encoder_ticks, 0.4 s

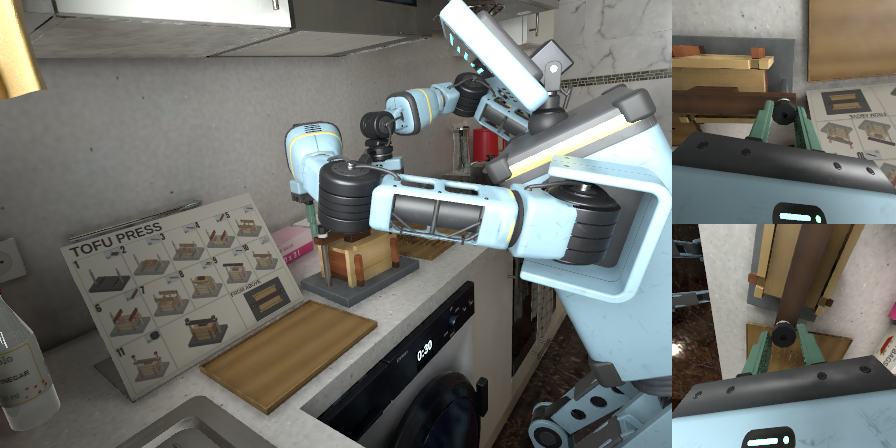R joints 153 18 -117 90 -54 78 139, 502 -74 179, -1 0 -100, 98 19 -1, 37. L joints 128 24 -84 75 98 -103 -157, 573 140 178, -1 0 -100, 51 86 0, 30. Torso joints 414. Base. Camera 70 908 459, 49 -82 -29, -87 -48 -11
3789,2248,715,3071,1438,2939,3629,37,3500,2319,1091,2906,3163,873,258,30,414,0,0,2048

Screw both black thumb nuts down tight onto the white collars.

3790,2246,715,3068,1440,2941,3631,47,3500,2318,1092,2904,3163,871,249,47,414,0,0,2048
